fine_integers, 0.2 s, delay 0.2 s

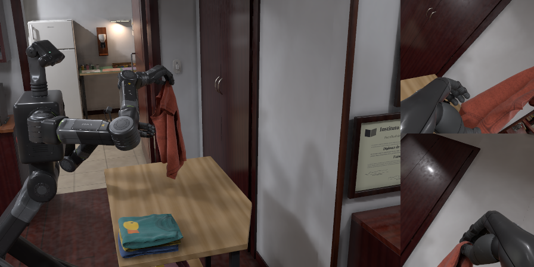R 538 -3 508, 69 40 -61, 58 21 79, 0, tips 15 41 124, 21 52 126, 4 48 126, -12 46 122, -28 48 109. L 448 67 270, 75 -65 -16, -65 -76 0, 58, tips 15 -11 125, 21 -83 125, 4 -83 126, -13 -84 121, -28 -85 109. Base. Camera 208 -1812 834, 24 92 -30, 97 -26 -3
53816,-251,50810,13695,21031,11023,0,1536,4113,12409,2100,5187,12592,439,4818,12598,-1239,4645,12189,-2803,4844,10910,44815,6705,27004,19641,-7357,16787,5777,1517,-1054,12478,2091,-8321,12498,387,-8341,12566,-1271,-8382,12131,-2769,-8524,10912,0,0,0

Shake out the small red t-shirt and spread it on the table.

53776,-330,50826,13688,21038,11016,0,2036,7969,10101,1894,2796,11369,485,3542,11868,-1239,4638,12189,-2794,4840,10910,42869,3276,26241,21395,-4679,18437,5756,1494,-981,12445,2124,-8321,12524,383,-8342,12563,-1268,-8383,12127,-2762,-8528,10909,-4,-4,0
